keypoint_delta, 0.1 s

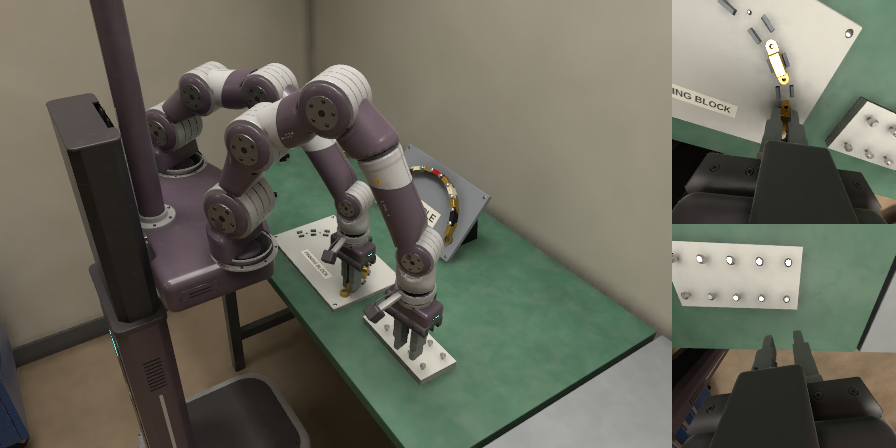R 137 800 727, 0 100 0, 70 0 -72, 26. L 40 869 979, 0 100 0, 69 0 -72, 10. Base. Camera 1753, 0 59 81, 100 -1 0

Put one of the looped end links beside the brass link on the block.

L500500500512500488489500511 B500500500
